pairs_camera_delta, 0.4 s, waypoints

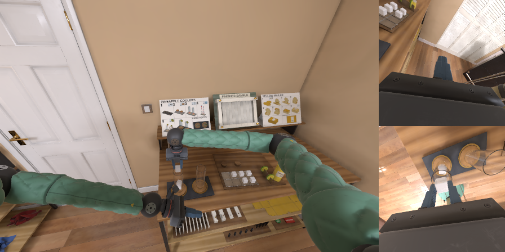R -66 231 718, 0 86 52, 100 -4 7, 28. L 41 382 546, 94 31 16, 9 22 -97, 0. Base. Camera 801, 0 -86 -52

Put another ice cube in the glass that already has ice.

R: position x=+0 y=+14 z=+8 rotation rx=+0.0 ry=-0.4 rz=-0.2 grip=-10 | L: rotation rx=+0.0 ry=-0.1 rz=+0.1 grip=+1 | base forward=+0 left=+0 turn_left=-0.1
